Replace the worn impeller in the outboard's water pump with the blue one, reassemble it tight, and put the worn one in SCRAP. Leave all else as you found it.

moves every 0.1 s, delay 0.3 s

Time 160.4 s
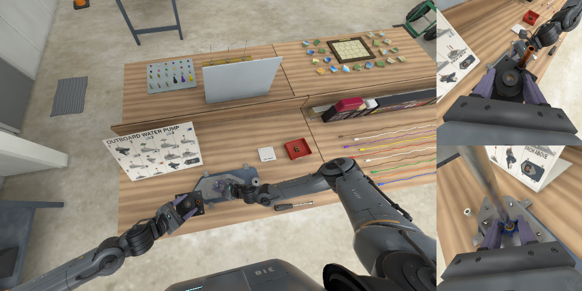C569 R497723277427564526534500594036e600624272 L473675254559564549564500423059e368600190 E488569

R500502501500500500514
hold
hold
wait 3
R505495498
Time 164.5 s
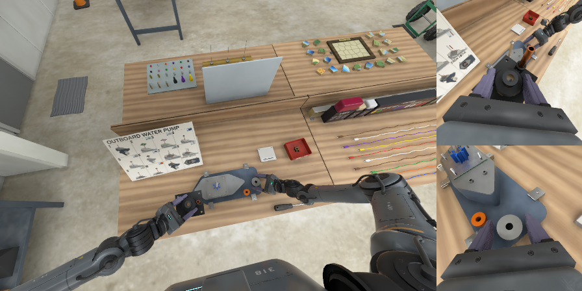C569 R554736285428564526534500594066e622618258 L473676254559564549564500423059e369600190 E488569

hold
hold
hold
R500500499500500500492
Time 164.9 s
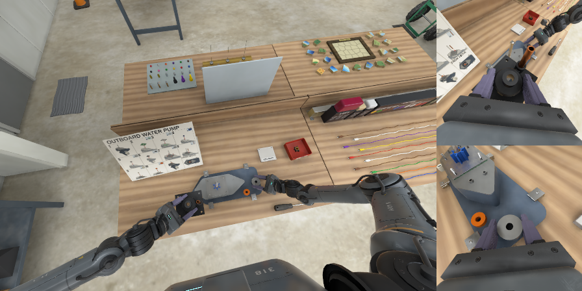C569 R554736285428564527534500594050e622618258 L473676254559564549564500423059e369600190 E488569

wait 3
R500488500
R500476500
R497470501
R491468500
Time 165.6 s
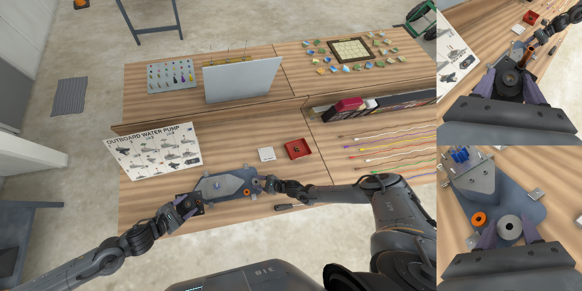C569 R554736284428564527534500594050e622618258 L473676254559564549564500423059e369600190 E488569

R480464497
R472461496
R467459496e507481506
R465459496
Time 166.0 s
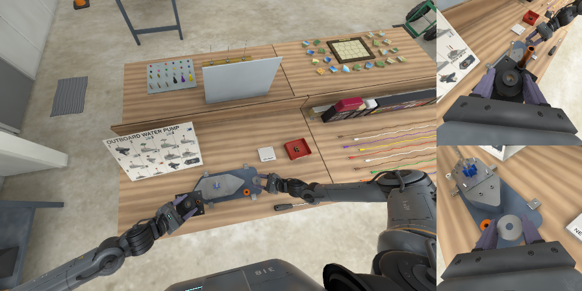C569 R552724284428564527534499594050e629608259 L473676254559564549564500423059e368600190 E488569

R466459496
R466459496
R466459496
R465459496
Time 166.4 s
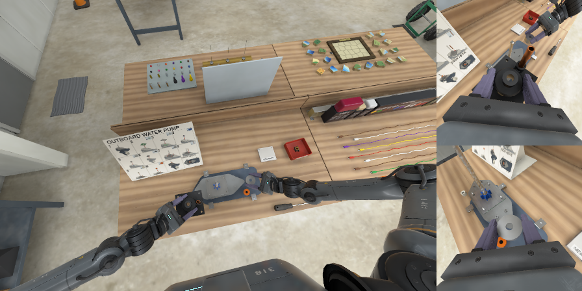C569 R539707283428564527534499594050e633600261 L473676254559564549564500423059e369600190 E488569

R464462496
R464466496e489499516
R464477496
R464487496
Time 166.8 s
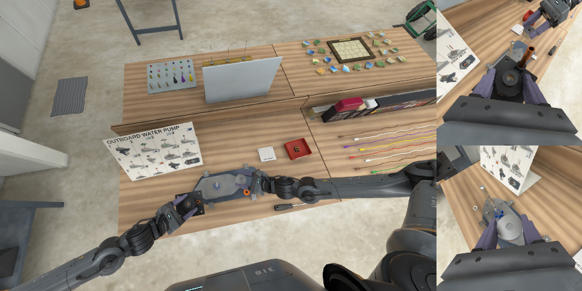C569 R524689281428564527534499594050e633596263 L473676254559564549564500423059e369600190 E488569

R463496495
R465501495
R476505497
R488507499
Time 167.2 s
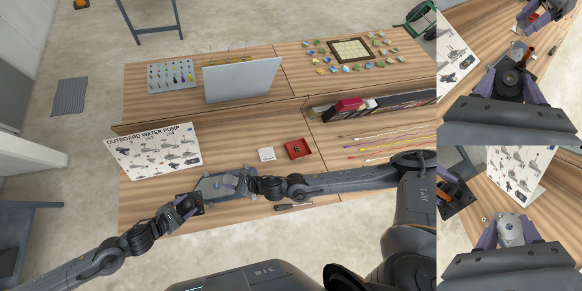C569 R508678279428564527534500594050e627599270 L473676254558564549564500423059e369600190 E488569

R497505500
R499502499
hold
hold
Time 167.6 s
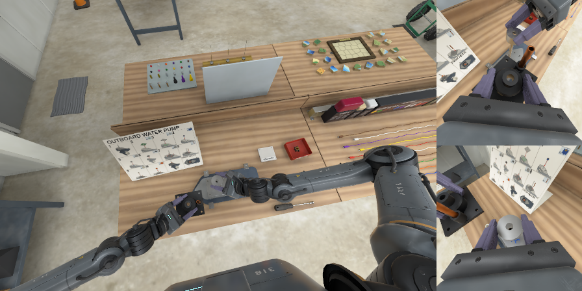C569 R497680278428564527534500594050e618606275 L473676254559564549564500423059e369600190 E488569

hold
R501503501
R501507501
R501508500
R500510500
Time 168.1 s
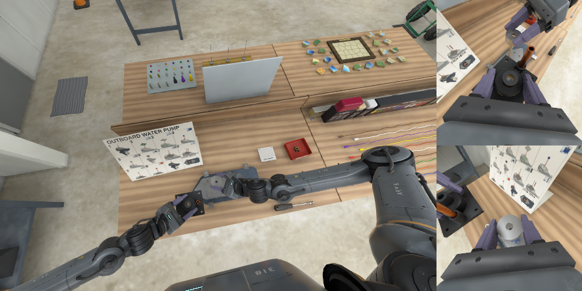C569 R497680277428564527534500594050e617606275 L473676254559564549564500423059e369600190 E488569

R500517501
R500525500
R500532499e488513499
R500538500
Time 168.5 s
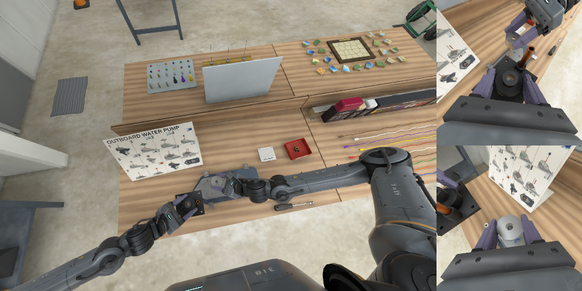C569 R497684278428564526534500594050e617608274 L473676254559564549564500423059e369600190 E488569

R499539501
R500540500
R501539500
R500536500
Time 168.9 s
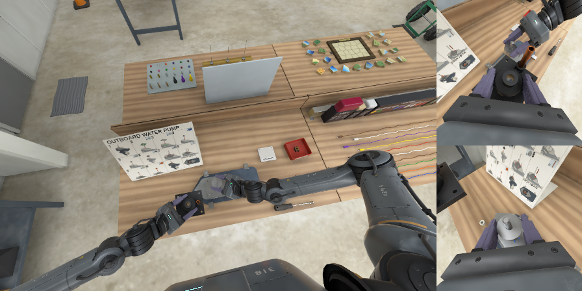C569 R497698278428564526534500594050e612614274 L473676254558564549564500423059e369600190 E488569

R500526500
R500517500
R501512501
R501510500
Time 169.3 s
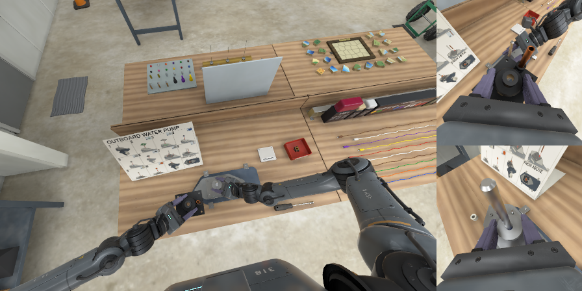C569 R497715278428564526534500594050e605622271 L473676254558564549564500423059e369600190 E488569

R500509500
R500508500
R500505500
hold
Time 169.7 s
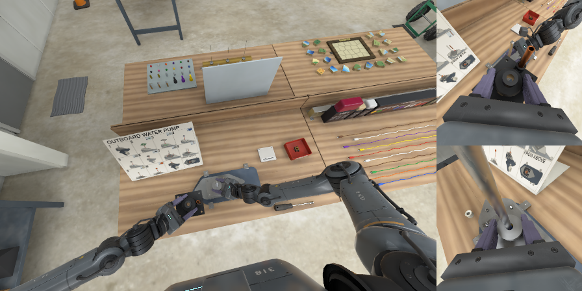C569 R497721278428564526534500594050e602625269 L473676254559564549564500423059e369600190 E488569

hold
R500500500500500500517
hold
hold
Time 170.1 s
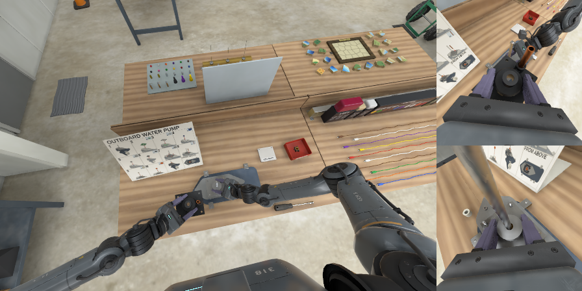C569 R497724278428564526534500594050e601626268 L473676254559564549564500423059e369600190 E488569

hold
hold
hold
R501499499
R508492497
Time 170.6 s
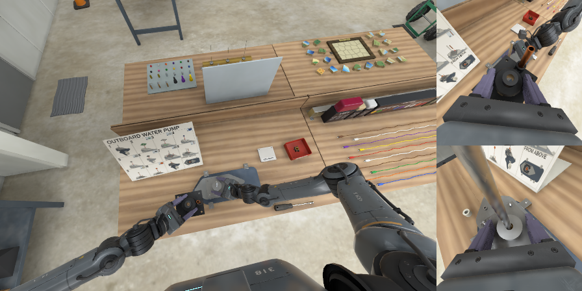C569 R497724278428564526534500594067e601626268 L473676254559564549564500423059e369600190 E488569

R516485495
R522479493
R524476491 L502500502
R530476489e530477498 L510499509
R537477487499499499500e533475495 L521499518
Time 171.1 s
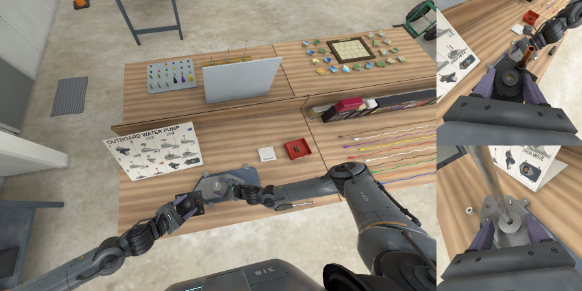C569 R502719276428564526534500594067e605624268 L473676254559564549564500423059e369600190 E488569

R541477487e536473489 L532499526
R540479486500500500500e534474484 L537499531
R533482488e527477485 L536499531
R524487491 L532500529
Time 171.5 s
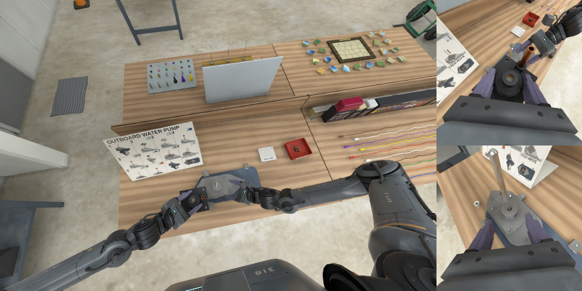C569 R516708271428565526534500594067e619614267 L479675259559564549564500423059e371605194 E488569

R512493496 L529501526
L527502523
L518505516
L509507508
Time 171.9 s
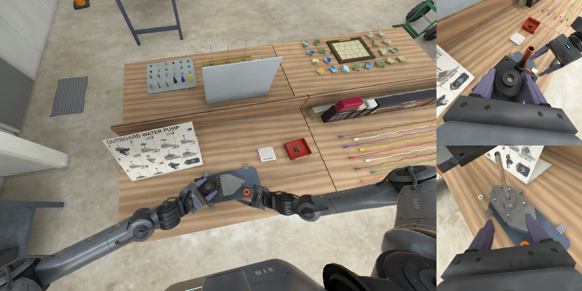C569 R529701266428565526534500594067e631604260 L495676272559564549564500423059e381619207 E488569

L502505502
hold
hold
hold
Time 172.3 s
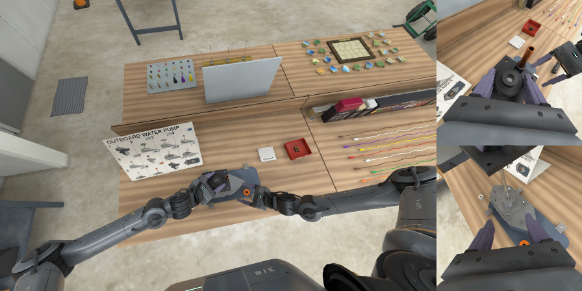C569 R529701266428565526534500594067e632603260 L502678278558564549564500423059e389625214 E488569

L500503500
L500507500
L500509500
L500511500500501500500
L500518500
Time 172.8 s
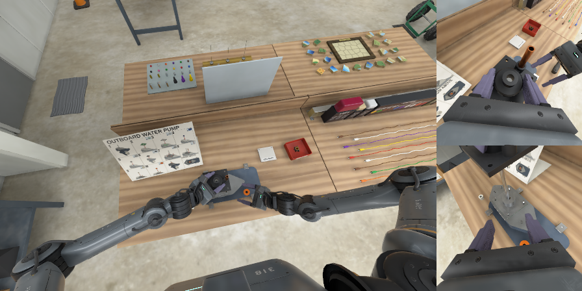C569 R529701266428565526534500594067e632603260 L502679278558564549564500423059e389626214 E488569

L500528500
L500536499
L499540500
L500540500
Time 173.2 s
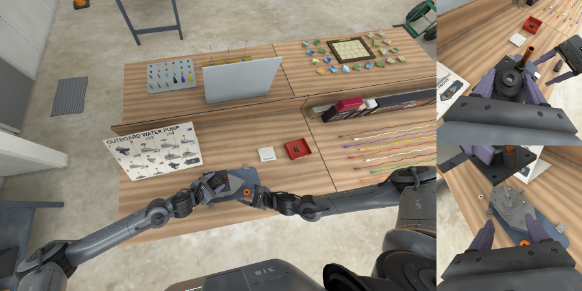C569 R529701266428565526534500594067e632603260 L502685278559564549564500423059e390627213 E488569

L500541500
L500537500
L500532500
L499523499
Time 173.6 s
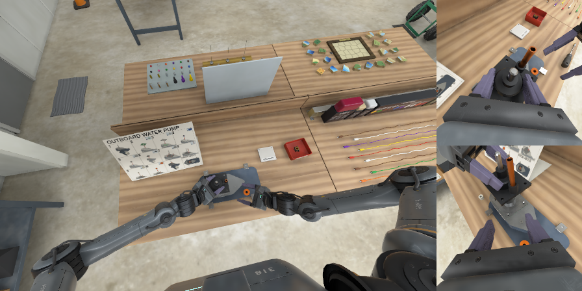C569 R529701266428565526534500594067e632603260 L502702278559564549564500423059e395632212 E488569

L500514499
L500509500
L499510500
L500509500
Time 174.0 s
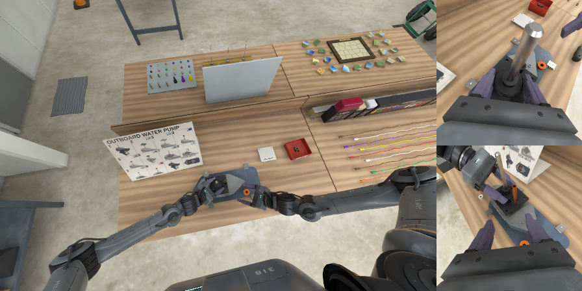C569 R529701266428565526534500594067e632603260 L502716278559564549564500423059e401636212 E488569

L500509500
L500505500
hold
hold
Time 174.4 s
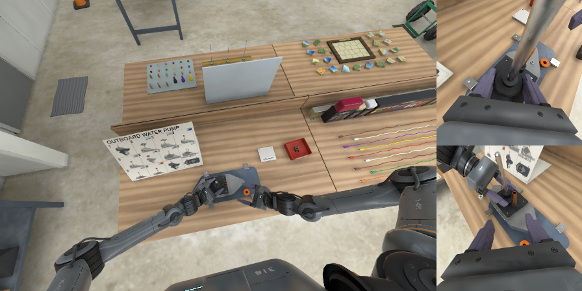C569 R529701266428565526534500594067e632603260 L502720278559564549564500423059e403637212 E488569

L500500500500500500518
hold
hold
hold
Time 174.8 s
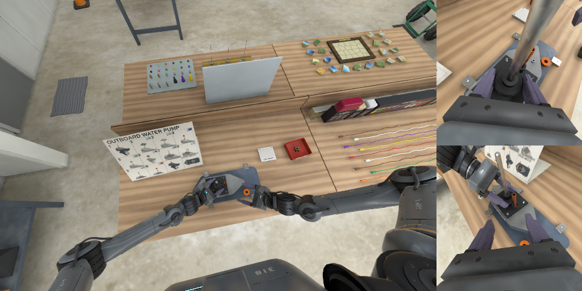C569 R529701266428565526534500594067e632603260 L502722278559564549564500423059e404638212 E488569

hold
hold
R499501501499500498460 L496495497
R498503505498500495460 L490487492
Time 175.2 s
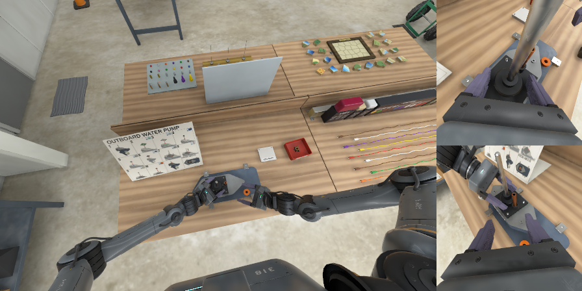C569 R529701266428565526534500594067e632603260 L502722278559564549564500423077e404638212 E488569

R496506509497500491460 L484482488499500500460
R495509513495500486500 L481479486498500501460
R494511517493500481468 L482483488496500505460
R493512520492500478500 L484492492492500510500
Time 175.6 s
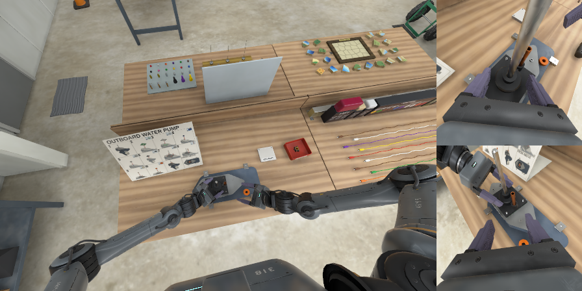C569 R529702267432569524534500594059e631603261 L499718276559564549564500423077e401636211 E488569

R494513522491500476500 L485500494487500515460
R495513522491500475500 L483503494483500518470
R495512522492500475500 L481504494482500520500
R495511522492500476500e435503535 L480503495482500521500
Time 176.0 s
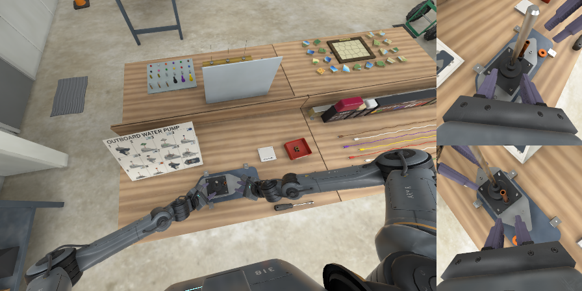C569 R526707275454587516534501594021e623602271 L491712271551575542564500423043e392630209 E488569

R496514518492500479500 L481503494482500522500
R497520512493500485500 L481502494482499522500
R499524503494500492500 L484501494483493518500
R500525498495501498500 L489501496487481512500e528501530
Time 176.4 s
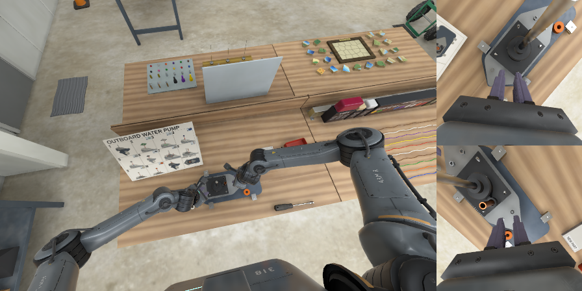C569 R524713284487599504534500594020e600604287 L483714268526594520564499423020e395629219 E488569

R499519498 L494502497492468507500e514491529
R499508499 L497503500496456503500e504486525
L500504500499450500500e501494510
L501504500500447499500
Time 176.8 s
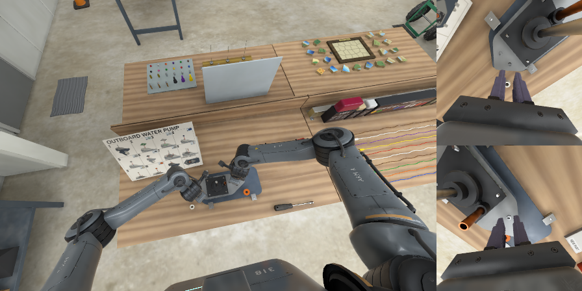C569 R523723286497600496535505594020e586608290 L477714267502600502578499438020e409632233 E488569

L502504499499447499500
L501504500500447499500
L502504501500447499500
L501504500500447499500
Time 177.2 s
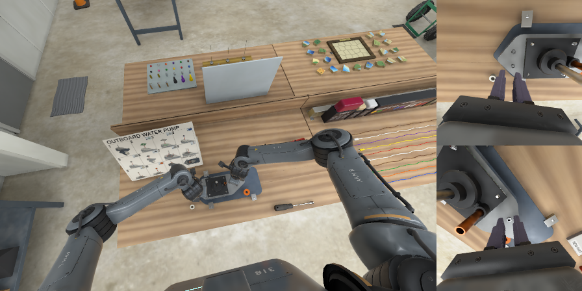C569 R523724285497600496535505594020e585609289 L477716267501600501600499508020e410630237 E488569

L501503501500448500500
L501503501500448499500
L502503501500448499500
L501504500499447499500
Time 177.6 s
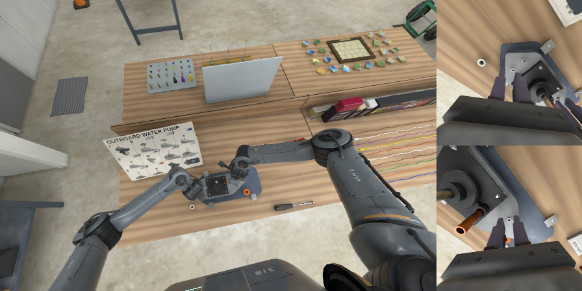C569 R523724286497600496535505594020e585609289 L477717267501600502563498578020e412635230 E488569

L502504501499447499500
L501503501500448499500
L501503501500447499500e517514471
L502504500500447498500
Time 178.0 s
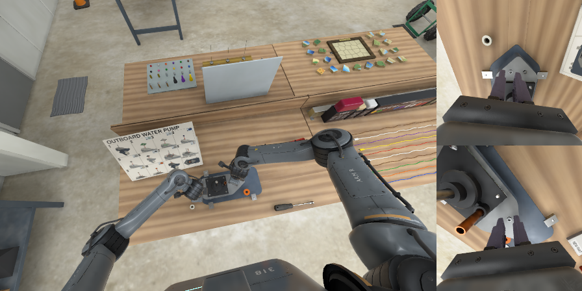C569 R523724286497600496535505594020e585609289 L478719267502600502488499599020e416641223 E488569

L502504499499448498500
L501503501500448499500
L501503501500448499500
L501503500499448498500
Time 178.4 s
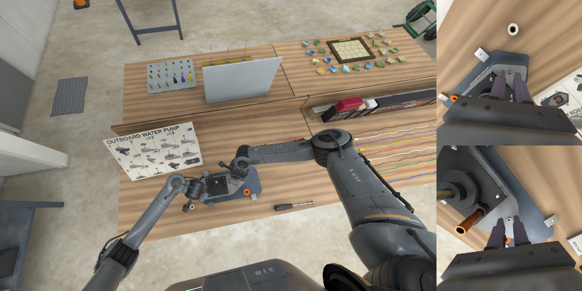C569 R523724285497600496535505594020e585610289 L479721267502600502421500561020e423646212 E488569

L501503501499448498500
L501503501500448498500
L501503501500448498500
L501503501499449498500
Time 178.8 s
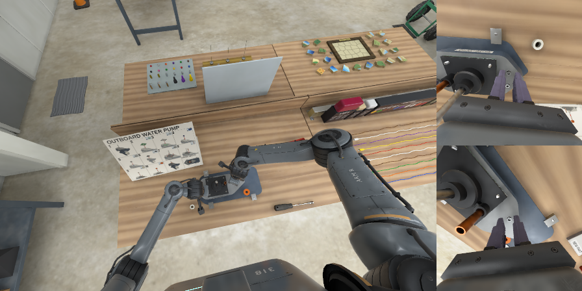C569 R523724286497600496535505594020e585610289 L479722268503600502401503485020e432650200 E488569

L502503501499455498500
L501502501500464499500
L500501500500477500500
L500501500500491500500
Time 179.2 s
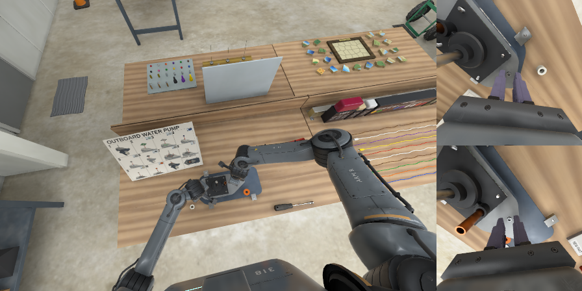C569 R523724286497600496535505594020e585610289 L479724268504600503441504420020e437651191 E488569

hold
hold
hold
hold
